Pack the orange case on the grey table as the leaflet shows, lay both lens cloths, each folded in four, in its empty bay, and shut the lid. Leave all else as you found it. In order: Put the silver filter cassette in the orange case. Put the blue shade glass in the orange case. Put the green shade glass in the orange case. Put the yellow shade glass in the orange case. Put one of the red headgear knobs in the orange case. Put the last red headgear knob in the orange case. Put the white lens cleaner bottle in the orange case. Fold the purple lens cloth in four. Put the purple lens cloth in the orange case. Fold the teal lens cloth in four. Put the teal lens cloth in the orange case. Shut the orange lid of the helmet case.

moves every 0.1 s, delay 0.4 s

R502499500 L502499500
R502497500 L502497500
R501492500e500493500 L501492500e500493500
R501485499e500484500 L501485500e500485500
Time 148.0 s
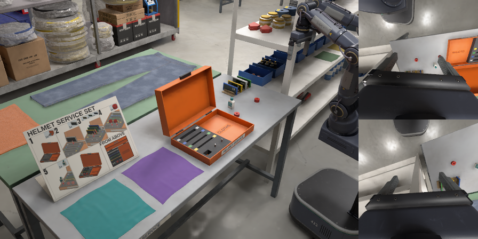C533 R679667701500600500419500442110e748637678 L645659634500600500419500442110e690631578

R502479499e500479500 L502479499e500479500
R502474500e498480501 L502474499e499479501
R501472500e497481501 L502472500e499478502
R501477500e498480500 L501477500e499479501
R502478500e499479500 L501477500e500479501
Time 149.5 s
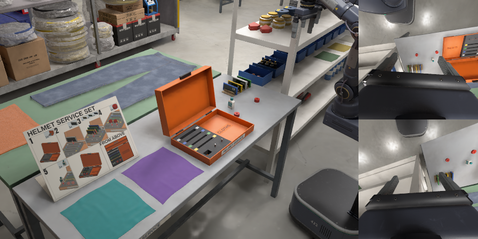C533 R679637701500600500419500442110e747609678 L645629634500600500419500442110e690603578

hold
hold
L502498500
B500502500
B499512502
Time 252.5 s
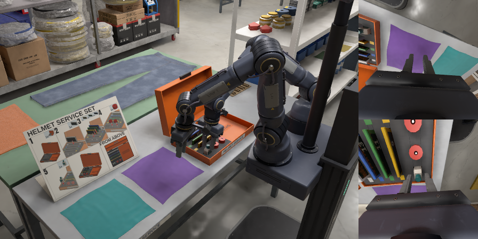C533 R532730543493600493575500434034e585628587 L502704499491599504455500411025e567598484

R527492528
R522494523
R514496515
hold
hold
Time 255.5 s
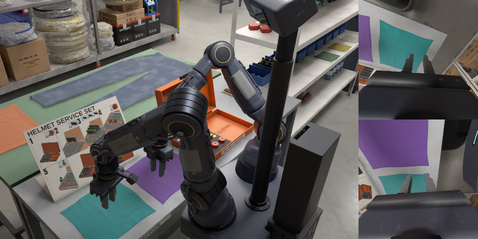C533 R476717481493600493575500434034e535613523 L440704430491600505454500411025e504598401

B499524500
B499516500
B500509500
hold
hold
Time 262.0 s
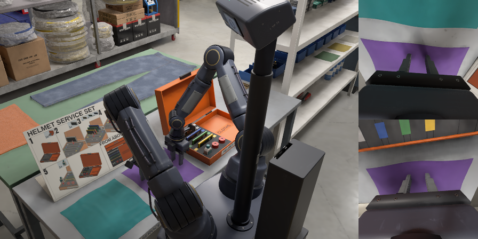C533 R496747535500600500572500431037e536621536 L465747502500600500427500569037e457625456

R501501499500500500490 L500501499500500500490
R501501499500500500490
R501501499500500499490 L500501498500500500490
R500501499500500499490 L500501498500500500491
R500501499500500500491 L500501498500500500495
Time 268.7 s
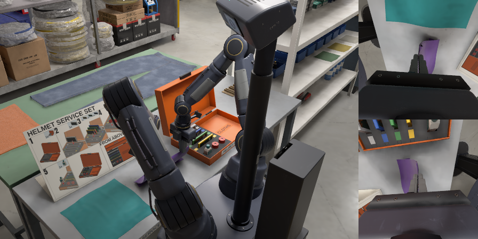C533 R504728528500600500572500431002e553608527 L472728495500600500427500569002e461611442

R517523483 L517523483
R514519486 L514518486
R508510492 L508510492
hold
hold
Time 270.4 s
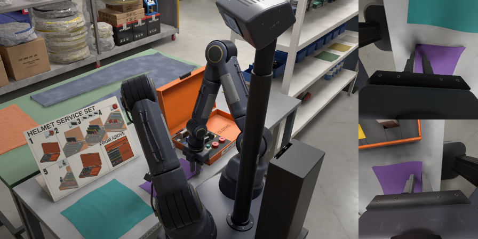C533 R516745515500600500573499431020e537612525 L485745482500600500427500569020e471615454

R492482498500516500500 L465480483
R490490497500519500505 L454488478500500500505
R489494497500519500500 L450491476
R490495497500519500506 L452491477500501500503
R491495497500519500500 L452490477
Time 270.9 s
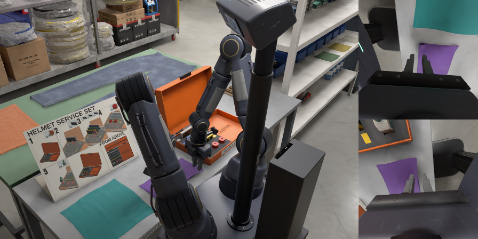C533 R518735513500600500566500425020e550605521 L484734478500600500428500569020e469607442

R491495497500519500500 L451490477
R490496497500519500500 L451491477
R490496497500520500503 L451491477499500501505
R490495497500520500500 L451490477
R491495497500519501500 L452490477
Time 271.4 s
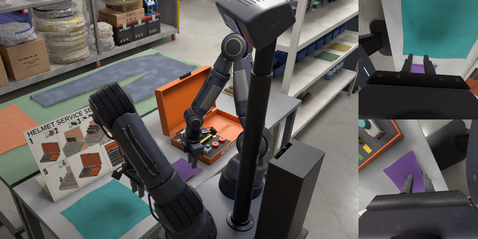C533 R512731512500600500535500406027e549603518 L458728466501600501428500570028e457606420

R491495498500519501500 L451490477
R491495498500519500504 L453495477500500500505
R490495497500519500500 L454502478
R490496497500519500500 L467512484
R491496498500520500500 L484521492
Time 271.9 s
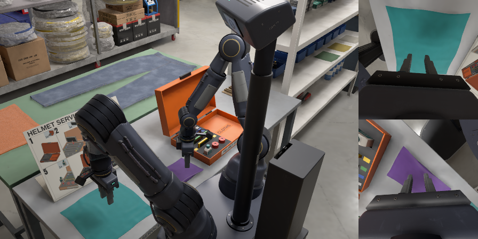C533 R506728510500600500496500400030e546602514 L429723452500600500428500570033e453607405

R491496498500519500504 L497520498
R491496498500519500500 L501509500
R490497497500519500500
R489498496500519501500e492501496
R489503496500516501500e488503497
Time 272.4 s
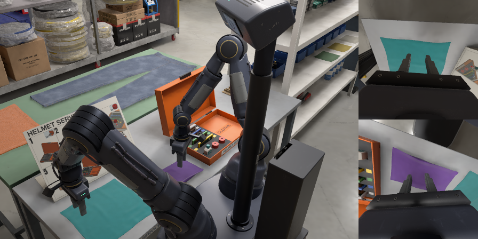C533 R501726509500600500464500407034e544602512 L412727444501600500428501570038e447611403

R489510496500511500500e481506498
R492511497500506500503
R496506498
hold
L502499500
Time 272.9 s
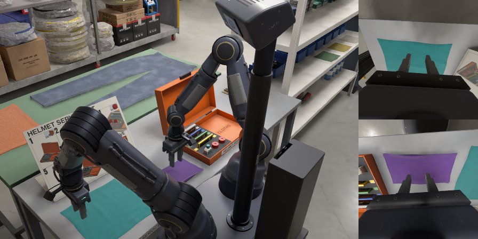C533 R495726507500600500435500424038e539602509 L412730444500600500428500570038e445612404

hold
hold
hold
hold
hold
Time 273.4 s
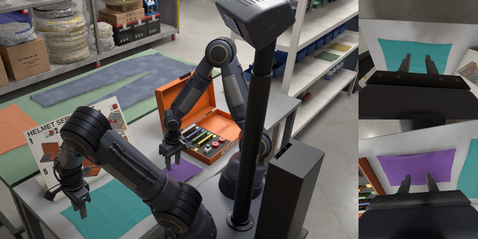C533 R493729506500600500431500428041e535604508 L412730444500600500428500570038e445612404

hold
R502499501 L501499501
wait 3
R502511500
R503524500
R503533501 L501500500
R503536501
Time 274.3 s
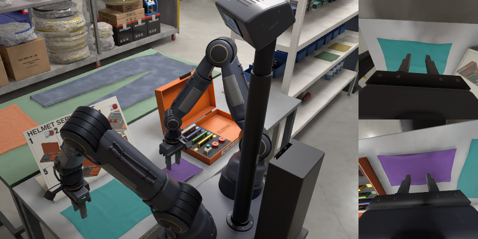C533 R493729507500600500431500428041e535604508 L412730445500600500428500570038e445612405

R502530501
R501521501501500500500
R501510500
hold
R501502500500500500497
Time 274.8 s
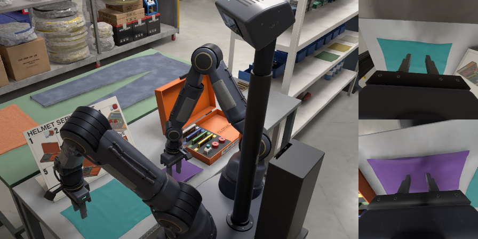C533 R494745507500600500431500428041e521612509 L412730445500600500428500570038e445612405

R501502500500500500490 L501499500
R501502500500500500490
R502501500500500500490
R502501500500500500490
R502502500500500500490
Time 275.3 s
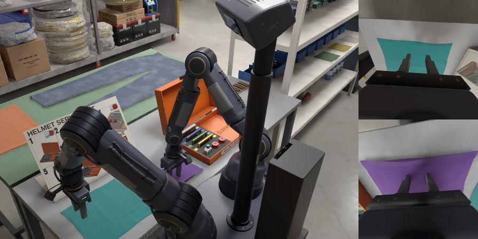C533 R494747507500600500431500428040e518614509 L412730445500600500428500570038e445612405

R502502500500500500490
R501502500500500500493
R501502500500500500494
hold
hold
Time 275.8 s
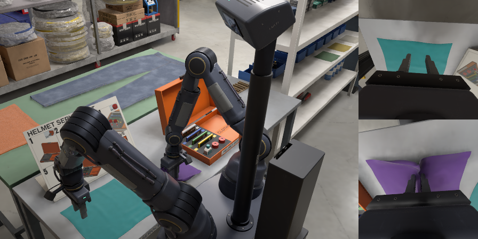C533 R494747507500600500431500428012e518614509 L412730445500600500428500570038e445612405

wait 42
R501501499
R501496499
R501491500
R501492500
hold
hold
hold
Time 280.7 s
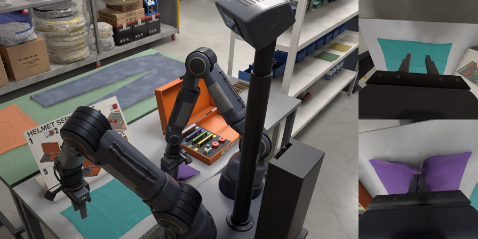C533 R494746507500600500431500428003e519613509 L412730445500600500428500570038e445612405

R501487500
R501473500
R501461499
R502455500
R502451501500499500500
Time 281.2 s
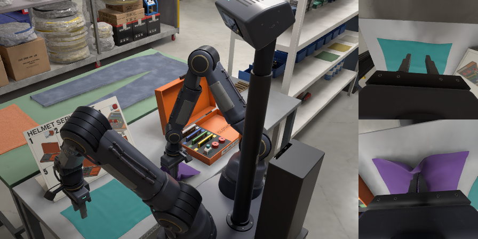C533 R494744507500600500431500428003e521612509 L412730445500600500428500570038e445612404

R504452503500497500500
R510453508500491499500
R517458513500486499500
R521464517500483500500
R523471520500482500500
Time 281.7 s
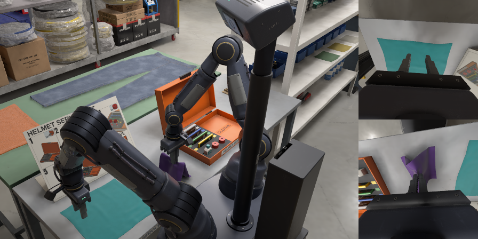C533 R494721507500600501432500427003e540602508 L412730445500600500428500570038e445612404

R524477521500481499500
R524482522500481499500
R525487524501481500500
R527491526501481500500
R529495528500481499500
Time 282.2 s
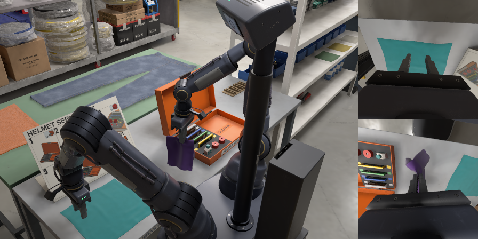C533 R505700517500600500458500409003e569597507 L412730445500600500428500570038e445612405

R529498529500482499500
R529500529500481500500
R529500528501481500500
R529499528501481500500
R529499529500481499500
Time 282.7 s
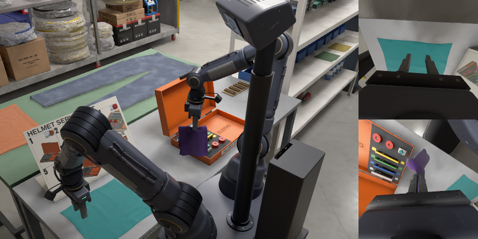C533 R518696531500600500491500400003e581597505 L412730445500600500428500570038e445612405

R529499529500481499500
R528500528501481500500
R528499528501481500500
R528499527500482499500
R529500528500481499500
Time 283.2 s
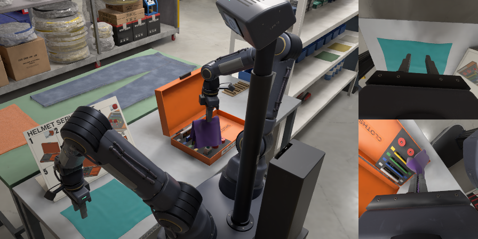C533 R532696546500600500523500403003e585598503 L412730445500600500428500570038e445612405

R529500529501481500500
R531501531501481500500
R533503533500482500500
R533509534500485500500
R533515534501490500500
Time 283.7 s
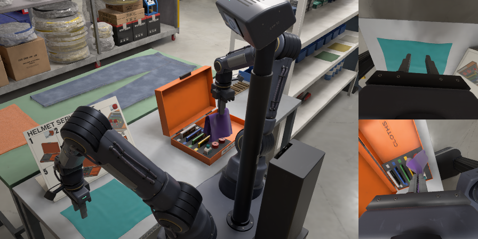C533 R548696563500600500558500418003e583598505 L412730445500600500428500570038e445612405

R530520531501495500500
R525525527
R516530518
R507534510
R498532508
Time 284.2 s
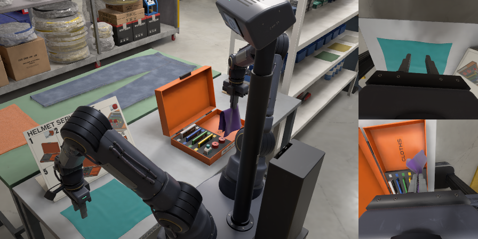C533 R564701580500600500574500433003e578600513 L412730445500600500428500570038e445612405

R492529509
R486522515
R481515521
R480510524
R480511523
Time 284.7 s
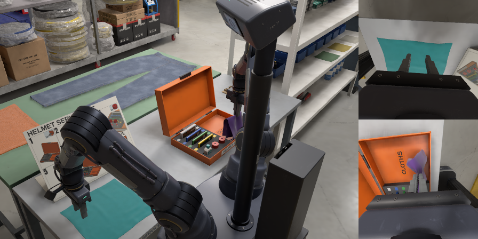C533 R568718588500600500575500434003e571607528 L412730445500600500428500570038e445612405

R482514522
R483518521
R484521519
R485521519e484524518
R485521519
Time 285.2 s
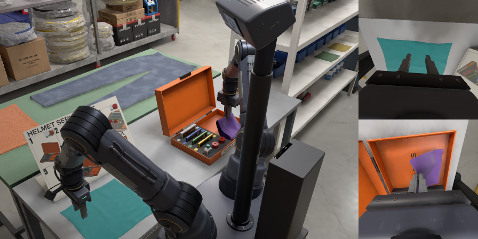C533 R557727601500600500575500434003e563618541 L412730445500600500428500570038e445612405

R485520518
R486520517
R487517515
R493509508
hold
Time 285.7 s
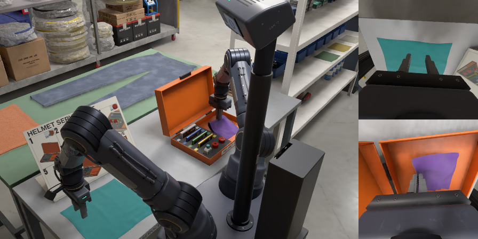C533 R549739612500600500575500434003e555631551 L412730445500600500428500570038e446612404

hold
hold
hold
hold
hold
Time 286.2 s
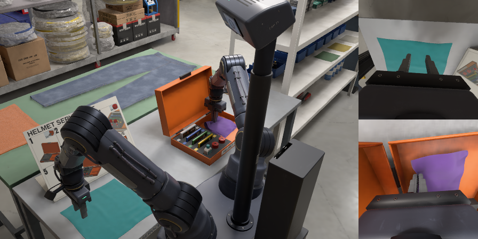C533 R545744616500600500575500434003e553637554 L412730445500600500428500570038e446612404

R500499499
hold
hold
R500499499500500500516
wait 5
R498495501
R494488505
R493478506
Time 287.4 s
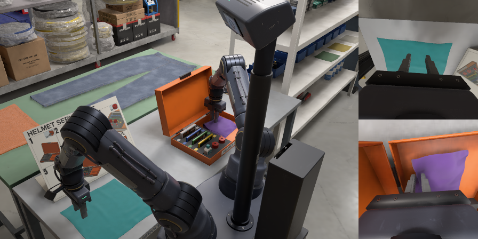C533 R545744616500600500575500434020e553637554 L412730445500600500428500570038e446612404

R496468503
R498461494
R499460483
R492469472500500500504
R481483462
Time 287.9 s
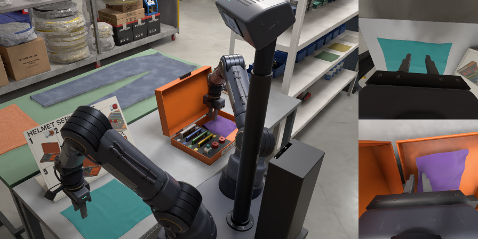C533 R543739617500600500575500434019e552636553 L412730445500600500428500570038e446612404

R471494456500500500506e488476476
R469499455
R469500456499500500503
R468500455
R468499455
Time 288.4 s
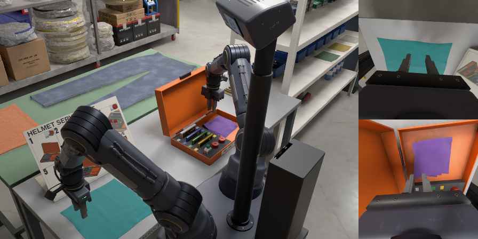C533 R538723607500600501575501434019e554621542 L413730445500600500428500570038e446612404

R469500455500501500500
R469500456500501500504
R469500456
R468500456e483493480
R469500456
